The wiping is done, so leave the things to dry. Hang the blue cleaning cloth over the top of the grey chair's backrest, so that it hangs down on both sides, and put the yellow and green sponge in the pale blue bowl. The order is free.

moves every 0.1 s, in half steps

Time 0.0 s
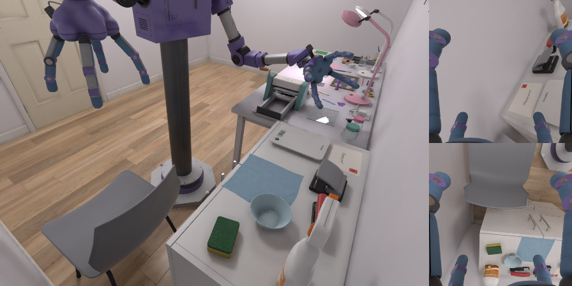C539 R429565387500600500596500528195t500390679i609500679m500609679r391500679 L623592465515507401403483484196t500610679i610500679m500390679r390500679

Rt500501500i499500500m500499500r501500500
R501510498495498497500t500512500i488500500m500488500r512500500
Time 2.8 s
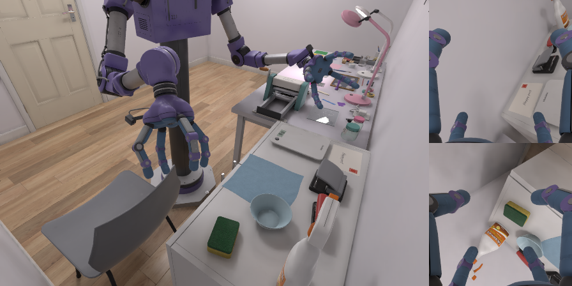C539 R481608353519573435581526553133t500424679i576500679m500576679r424500679 L623592465515507401403483484196t500610679i610500679m500390679r390500679

R577538468480500512500
R580538467480502512500
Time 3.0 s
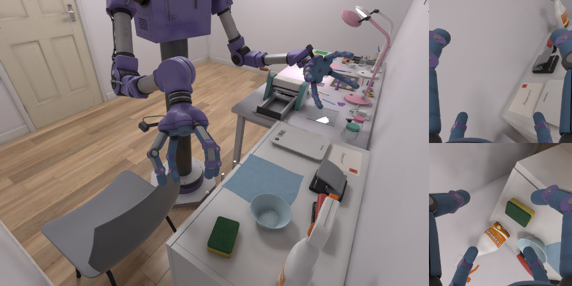C539 R489611349516570430580533551133t500424679i576500679m500576679r424500679 L624592465515507401403483484196t500610679i610500679m500390679r390500679

R581540465480502512500
R587542462477498513500
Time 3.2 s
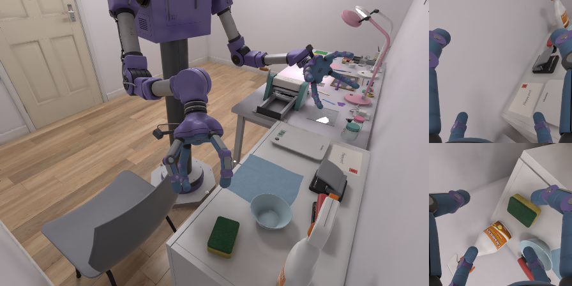C539 R498615345512566426578540548133t500424679i576500679m500576679r424500679 L624592465515507401403483484196t500610679i610500679m500390679r390500679

R584540464480496512500
R570534473484494510500
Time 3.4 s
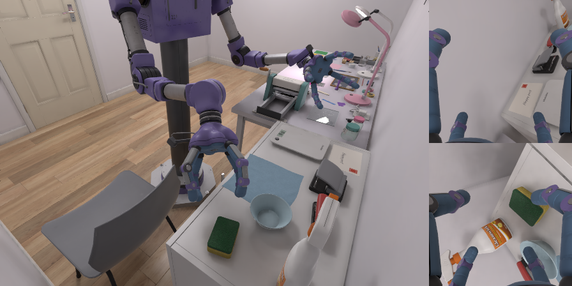C539 R507619341511562422575546547133t500424679i576500679m500576679r424500679 L624592465515507401403483484196t500610679i610500679m500390679r390500679

R548522482488496505500
hold
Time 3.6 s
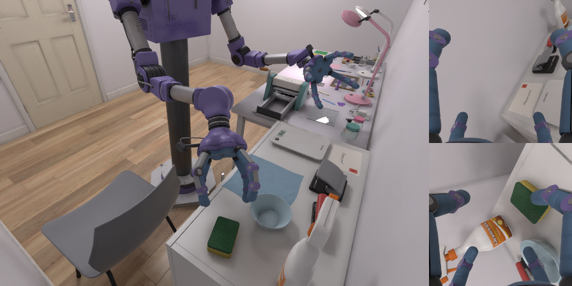C539 R511621340511559420574549546133t500424679i576500679m500576679r424500679 L623592465515507401403483484196t500610679i610500679m500390679r390500679

R502504496497498501500
R496502498
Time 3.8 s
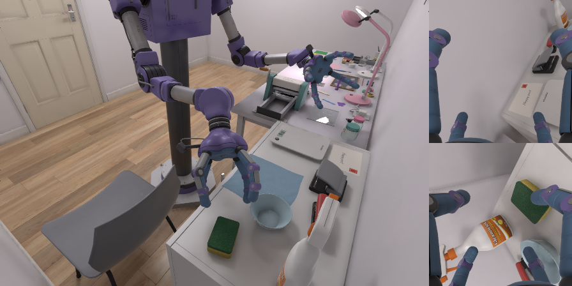C539 R511621340511559420573550546133t500424679i576500679m500576679r424500679 L623592465515507401403483484196t500610679i610500679m500390679r390500679

hold
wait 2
R498502499
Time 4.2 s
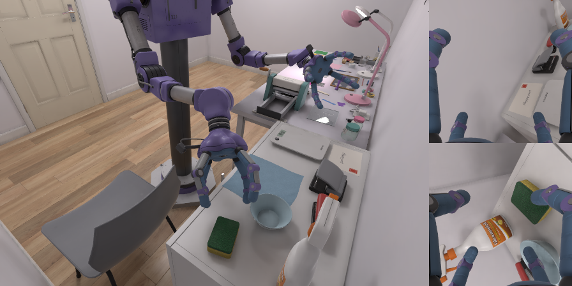C539 R511621340511559420573550547133t500424679i576500679m500576679r424500679 L624592465515507401403483484196t500610679i610500679m500390679r390500679

hold
R498502499
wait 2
